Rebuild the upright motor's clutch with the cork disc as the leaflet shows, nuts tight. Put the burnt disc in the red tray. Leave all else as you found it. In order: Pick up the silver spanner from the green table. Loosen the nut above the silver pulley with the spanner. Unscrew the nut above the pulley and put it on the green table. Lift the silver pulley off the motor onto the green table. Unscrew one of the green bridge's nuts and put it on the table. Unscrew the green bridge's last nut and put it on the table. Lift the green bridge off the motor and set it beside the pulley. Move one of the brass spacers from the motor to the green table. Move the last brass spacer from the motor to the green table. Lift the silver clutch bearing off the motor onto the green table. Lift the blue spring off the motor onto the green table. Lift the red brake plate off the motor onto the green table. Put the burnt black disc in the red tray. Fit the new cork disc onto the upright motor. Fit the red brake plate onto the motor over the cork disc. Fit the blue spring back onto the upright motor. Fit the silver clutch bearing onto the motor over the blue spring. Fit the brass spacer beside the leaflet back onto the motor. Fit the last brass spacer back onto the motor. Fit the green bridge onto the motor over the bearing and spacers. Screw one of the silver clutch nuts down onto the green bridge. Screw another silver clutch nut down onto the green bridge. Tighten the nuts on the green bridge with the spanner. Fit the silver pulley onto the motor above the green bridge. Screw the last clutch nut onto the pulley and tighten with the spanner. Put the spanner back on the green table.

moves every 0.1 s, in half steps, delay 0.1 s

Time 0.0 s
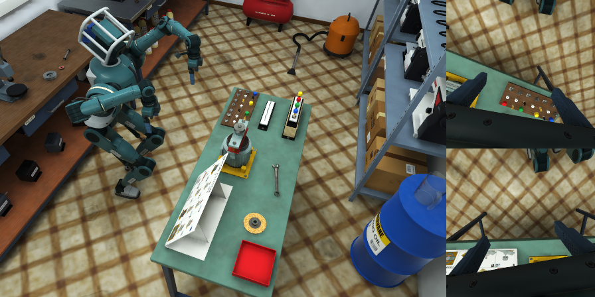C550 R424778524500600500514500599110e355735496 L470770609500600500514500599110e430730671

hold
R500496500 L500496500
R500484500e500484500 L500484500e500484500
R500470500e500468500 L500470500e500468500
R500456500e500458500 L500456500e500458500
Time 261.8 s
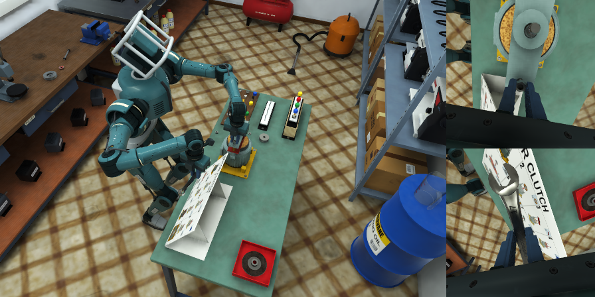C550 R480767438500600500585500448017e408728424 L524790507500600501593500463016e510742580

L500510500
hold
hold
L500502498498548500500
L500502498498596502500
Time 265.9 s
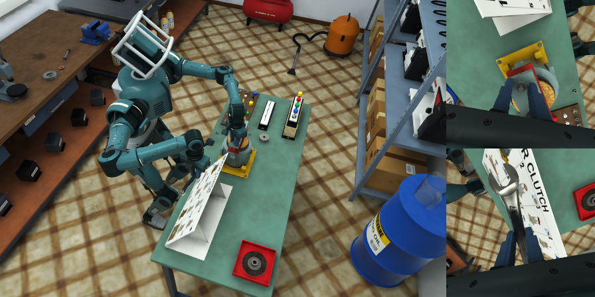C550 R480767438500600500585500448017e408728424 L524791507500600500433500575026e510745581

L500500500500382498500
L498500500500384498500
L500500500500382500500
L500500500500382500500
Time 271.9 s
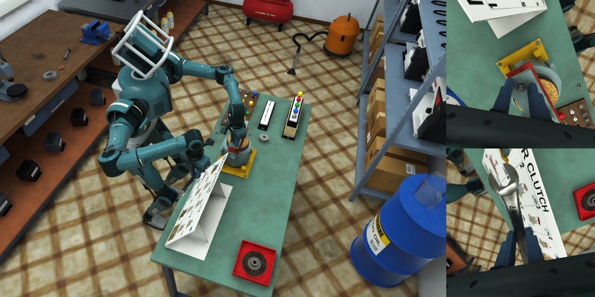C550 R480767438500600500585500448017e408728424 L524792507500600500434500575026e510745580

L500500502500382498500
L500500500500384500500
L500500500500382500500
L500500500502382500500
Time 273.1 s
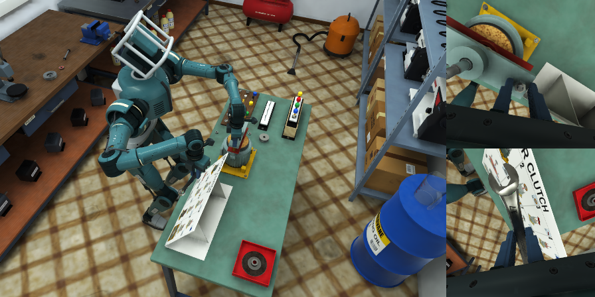C550 R480767438500600500585500448017e408728424 L524792507500600500509500400026e510743581

L500500500500380500500e500502500
L500500500502382500500
L498500500502390500500
L500498500500432500500
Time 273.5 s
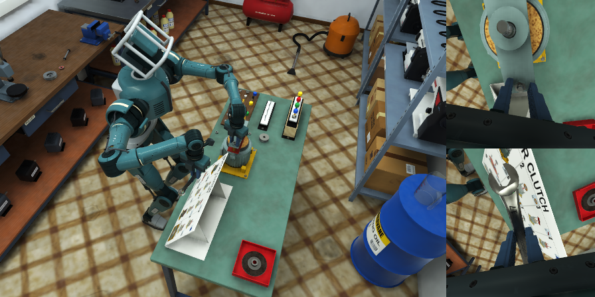C550 R480767438500600500585500448017e408728424 L524792507500600500582500443026e510743581

L500500500500476500500
L500500500500496500500
hold
hold
L500500502500500500474
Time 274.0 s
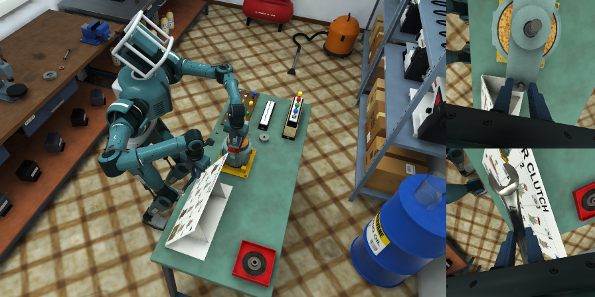C550 R480767438500600500585500448017e408728424 L524792507500600500592500461026e510743581

hold
L500500500
hold
L500500500500508500500
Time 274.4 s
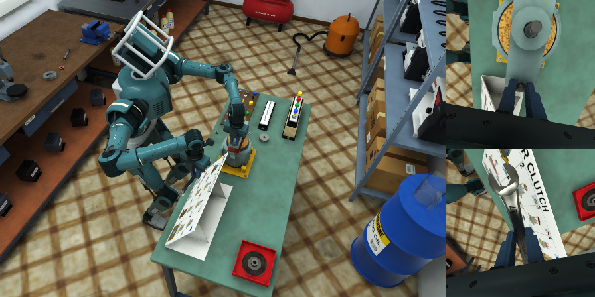C550 R480767438500600500585500448017e408728424 L524792507500600500592500461016e510743581

L500500500500548500500
L500500500500592500500
L500500500500614500500
L500500500500618502500
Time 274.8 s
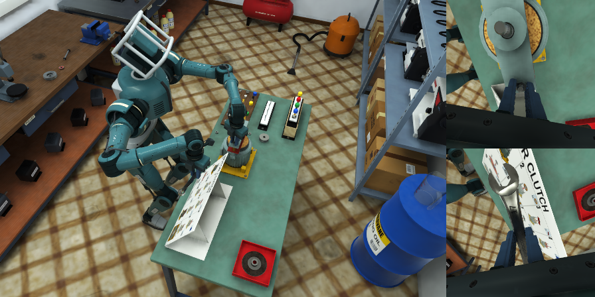C550 R480767438500600500585500448017e408728424 L524792507500600500566500425016e510743581

L500500500498620502500
L500500500498618502500
L500500500500618502500
L500500500500618500500
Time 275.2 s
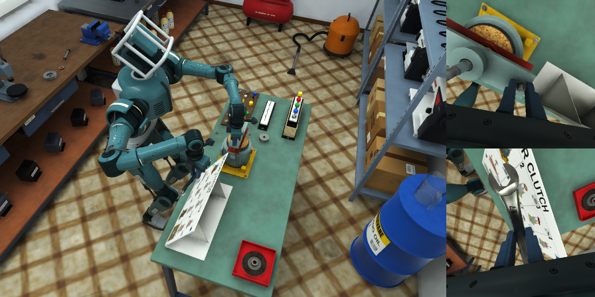C550 R480767438500600500585500448017e408728424 L524792507500600500485500401016e510744581

L500500500500620500500
L500500498500620502500
L500500498500618502500
L500500498498616502500
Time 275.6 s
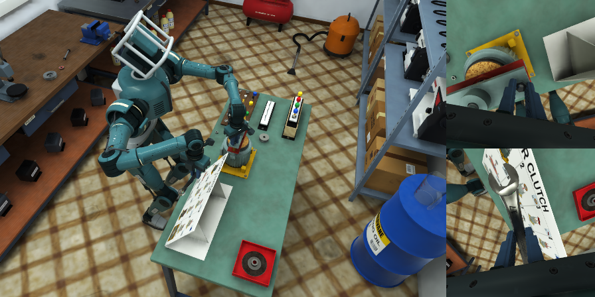C550 R480767439500600500585500448017e408728424 L524792507500600501409500458016e510744580

L500500498498618502500
L500500498498618502500
L500500498498618502500
L500500498500618502500
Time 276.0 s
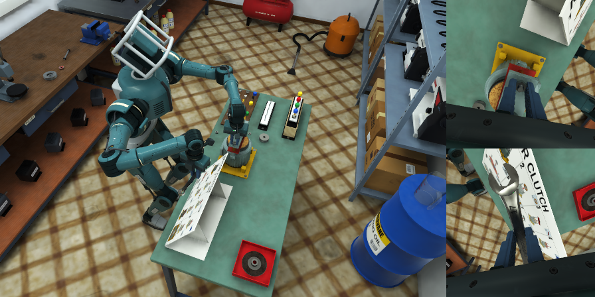C550 R480767439500600500585500448017e408728424 L524792507500600500410500543016e510745581

L500500498500618502500
L500500498498620502500
L500500498498618502500
L500500498500616502500
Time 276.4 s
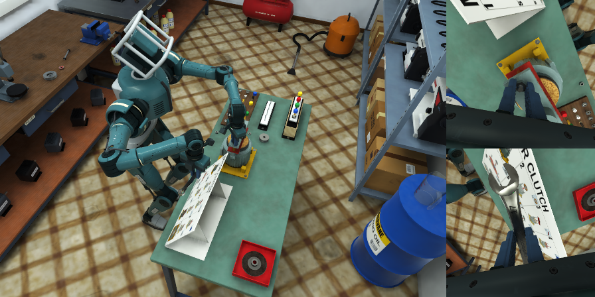C550 R480767439500600500585500448017e408728424 L524792507500600500464500593016e510745581

L500500498500618502500
L500500500500620502500
L500500500498618502500
L500500500498608502510
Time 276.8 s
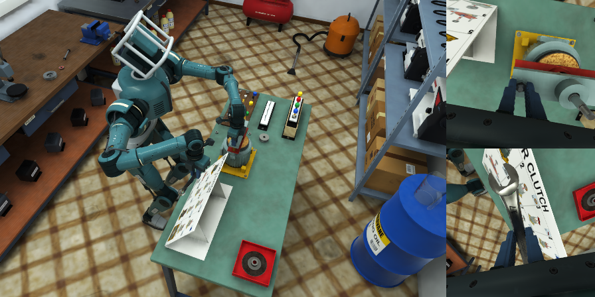C550 R480767438500600500585500448017e408728424 L524792507500600500558500582016e510745581

L500500500500570500500
L500500500500526500500
hold
L500500500500492500500
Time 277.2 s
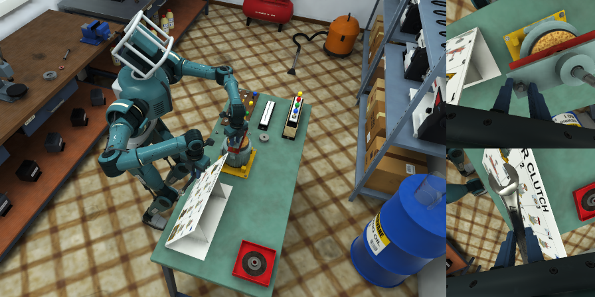C550 R480767438500600500585500448017e408728424 L524792507500600500580500560026e510745580

L500500500500454500500
L500500500500412500500
L500500500500390500500
L500500500500386498500
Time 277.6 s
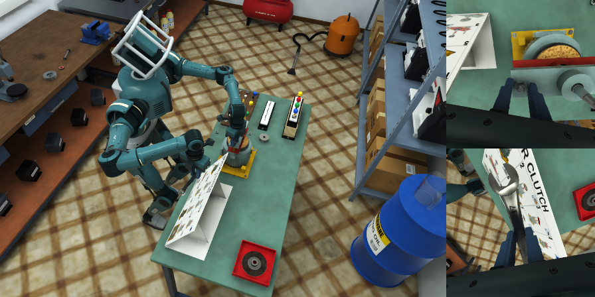C550 R480767438500600500585500448017e408728424 L524792507500600500548500588026e510745581

L500500500500386498500
L500500500500386498500
L500500500500386500500
L500500500500386500500
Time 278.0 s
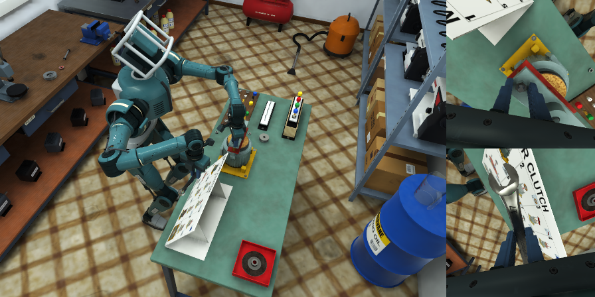C550 R480767438500600500585500448017e408728424 L524792507500600500466500594026e510745581

L500500500500386500500
L498500500500388500500
L498500500500388498500
L500500500502386498500
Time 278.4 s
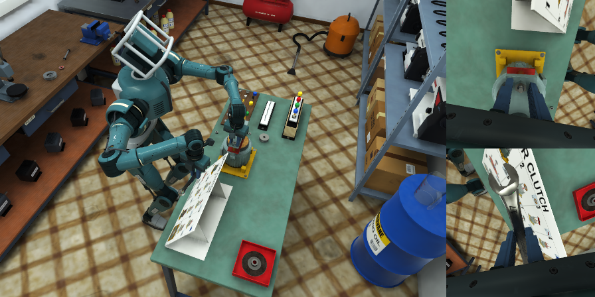C550 R480767438500600500585500448017e408728424 L524792507500600500407500538026e510745581

L500500500502386500500
L500500500500388500500
L500500502500388498500
L500500502500386498500
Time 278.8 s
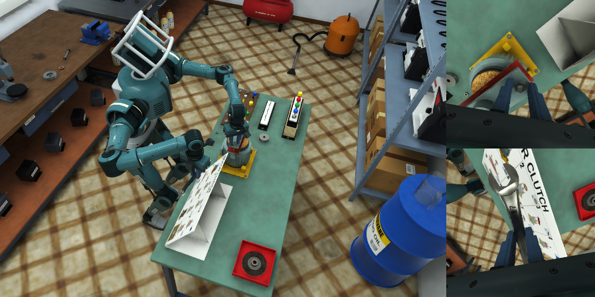C550 R480767438500600500585500448017e408728424 L524792507500600500410500456026e510744580

L500500500500388500500
L500500500500386500500
L500500500500386498500
L500498500500394498500
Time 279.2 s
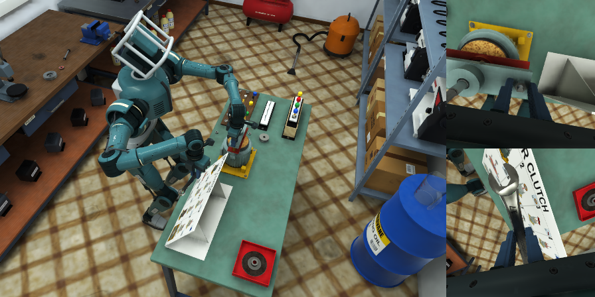C550 R480767438500600500585500448017e408728424 L524792507500600500472500404026e510744581

L500498500500434500500
L500500500500476500500
hold
hold
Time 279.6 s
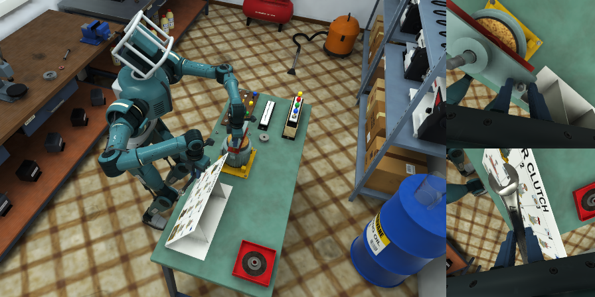C550 R480767438500600500585500448017e408728424 L524792507500600500512500401026e510744581

L500500500500500500474
hold
hold
hold
L500500500500508500500
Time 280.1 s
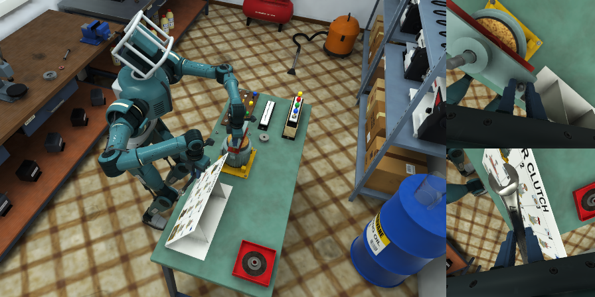C550 R480767438500600500585500448017e408728424 L524792507500600500513500401016e510744581

L500500500500546502500
L500500500500586502500
L500500500500606500500
L500500500500610500500
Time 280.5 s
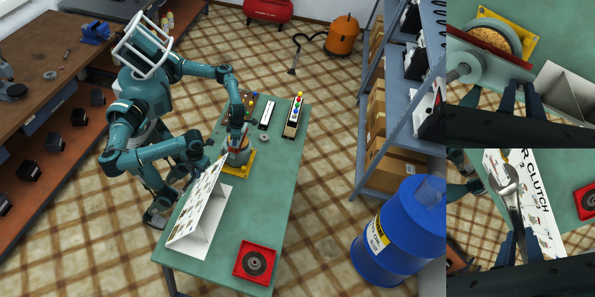C550 R480767438500600500585500448017e408728424 L524792507500600500480500402016e510744581

L500500500500610500500
L500500500500610502500
L500500500500610502500
L500500500500608502500
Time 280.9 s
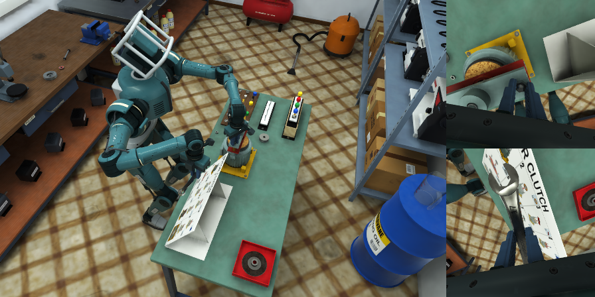C550 R480767438500600500585500448017e408728424 L524792507500600500415500447016e510744581

L500500500498610502500
L500500500498610502500
L500500500498610502500
L500500500500610502500
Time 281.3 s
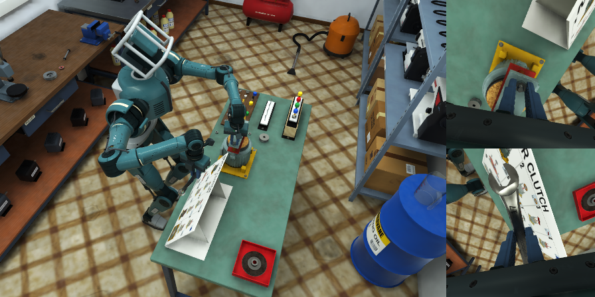C550 R480767438500600500585500448017e408728424 L524792507500600500403500525016e510745581

L500500500500608502500
L500500500500606502500
L500500500500590502500
L500500500500572502500
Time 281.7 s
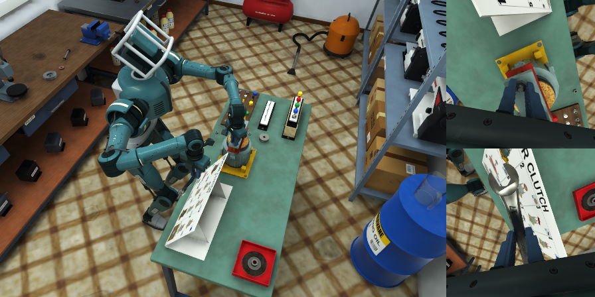C550 R480767438500600500585500448017e408728424 L524792507500600500450500587016e510745581

L500500500500564500500
L500500500500558500500
L500500500500538500500
hold
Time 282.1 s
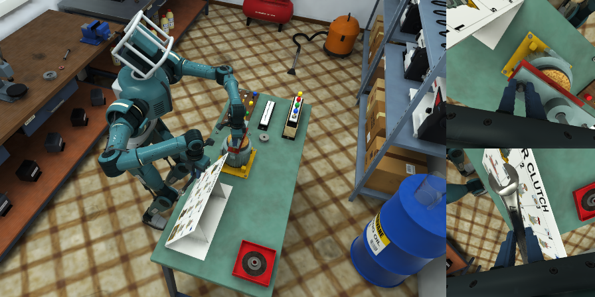C550 R480767438500600500585500448017e408728424 L524792507500600500497500600016e510745581

hold
L500500500500502500511
hold
hold
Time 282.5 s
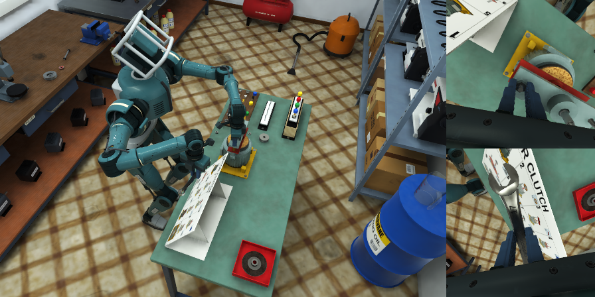C550 R480767438500600500585500448017e408728424 L524792507500600500502500600020e510745581

L500500500
L500494500
L500464500
L502432504500496500500
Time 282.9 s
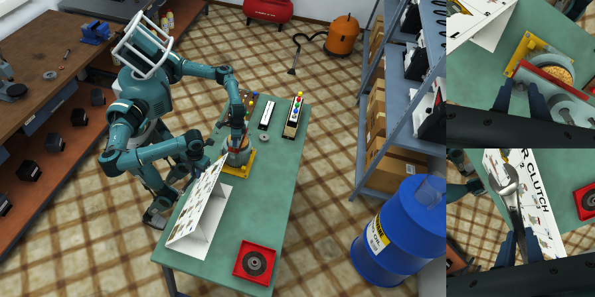C550 R480767438500600500585500448017e408728424 L524791507500600500503500600027e510745581

L516412527500470500500
L535412555500440500508
L548440588500418500500
L552478612500406500500e519478599
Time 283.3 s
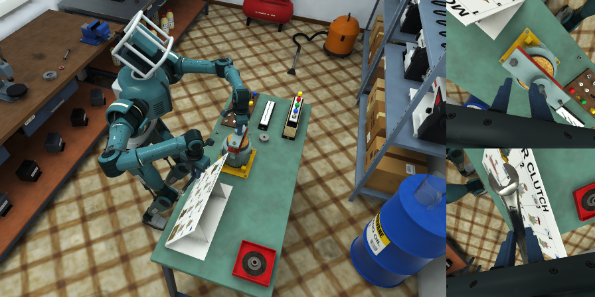C550 R480767438500600500585500448017e408728424 L529774515500600500474500596034e510737584

L550514618500410500500e514492613
L550538616500418500500e509510606
L550556612500426500500
L550564608502430500500
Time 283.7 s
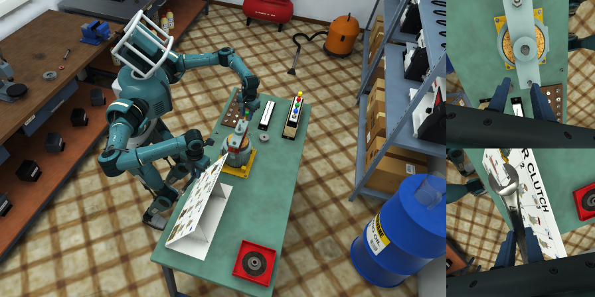C550 R480767439500600500585500448017e408728424 L540778540500600500421500561035e514735607

L545574600502436500500
L540588593500442500500
L533600581500448500500
L526612570502454500500
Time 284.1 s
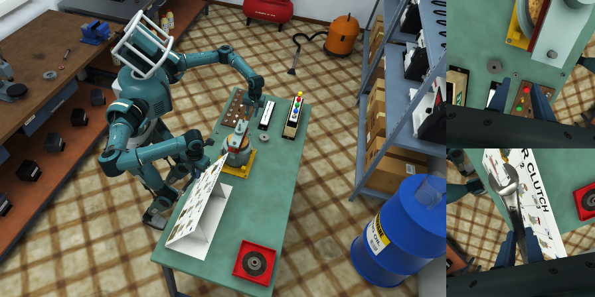C550 R480767438500600500585500448017e408728424 L550798563500600500401500515035e512746628

L519620557500460500500
L514622547500466500500
L507618538500474498500
L503610530502478498500
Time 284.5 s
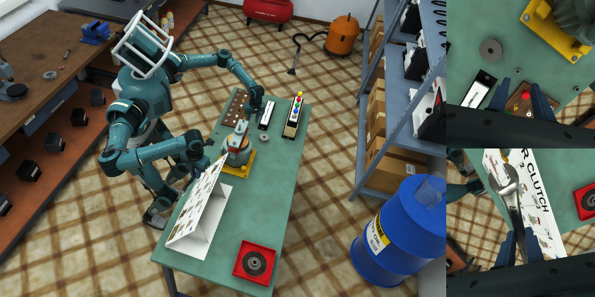C550 R480767438500600500585500448017e408728424 L554820573500600500400500491035e510754633

L502586520500484500500
L501556510500490500500
L498528504
hold
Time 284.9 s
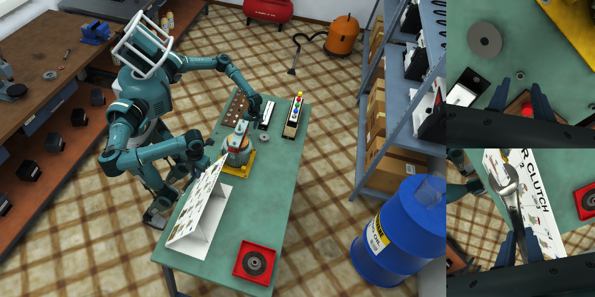C550 R480767438500600500585500448017e408728424 L554837577500600500402500480035e509762633

L500500500
hold
L500504500
L500524502
L500546502
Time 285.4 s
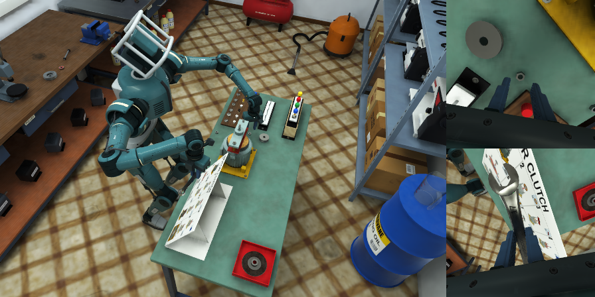C550 R480767438500600500585500448017e408728424 L554838577500600500402500480035e509763633

L500550502
L500542500
L500522500
L500508500
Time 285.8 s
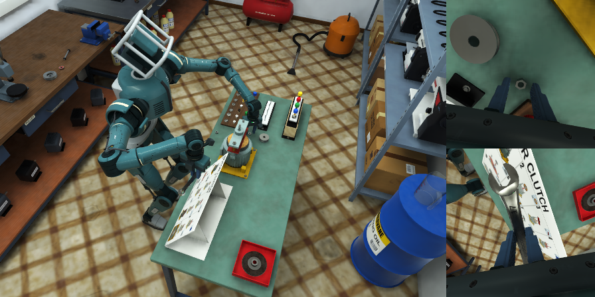C550 R480767438500600500585500448017e408728424 L554847577500600500402500480035e509767631

hold
L500500500500500500465
hold
hold
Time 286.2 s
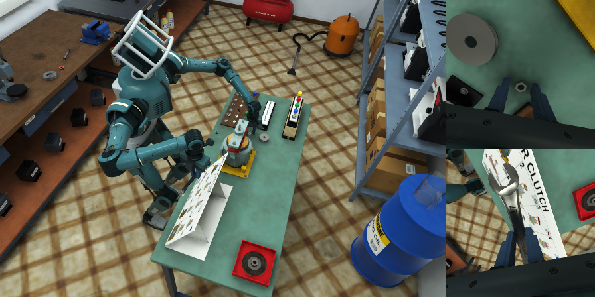C550 R480767438500600500585500448017e408728424 L554848577500600500402500480034e509768631

hold
hold
hold
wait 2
L500480500
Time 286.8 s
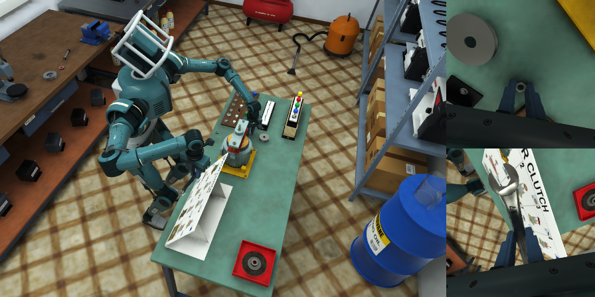C550 R480767438500600500585500448017e408728424 L554848577500600500402500480016e509768631

L500456498500494500500
L493420493500462498500
L485392485500426500500
L480376484500404500500
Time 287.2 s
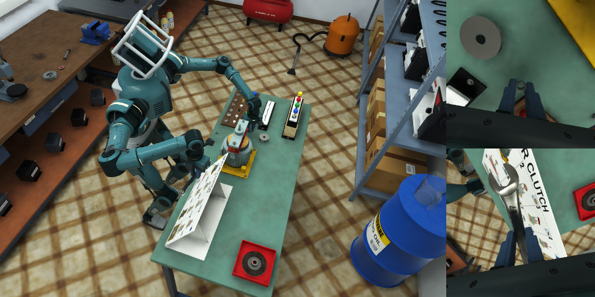C550 R480767438500600500585500448017e408728424 L553839576500600500405500469016e509764633

L480376482500400500500
L480372478502394500500
L480374474502392502500
L477382468500392502500e507448483
